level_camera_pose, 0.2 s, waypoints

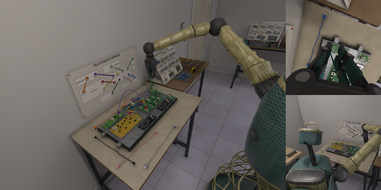R 40 538 1096, 7 99 9, 82 -1 -57, 18. Base. Camera 718, -4 55 83, 100 7 0
R510635524507599509582499443018 B500500500

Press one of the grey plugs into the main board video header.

R508624517502600503593499462040
